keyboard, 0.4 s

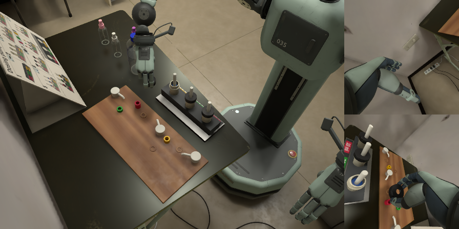R -64 687 600, -1 100 0, 0 0 -100, 33, tips 13 16 105, 20 63 106, 5 62 105, -8 35 48. L 310 612 194, 0 100 0, 73 0 69, 81, tips 13 10 103, 18 -89 104, 3 -89 105, -11 -90 102. Base. Camera 827, 1 83 56, 100 -1 0

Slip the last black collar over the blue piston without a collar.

R> d55 r26 w9 e1 x14 ring 0 1 -1
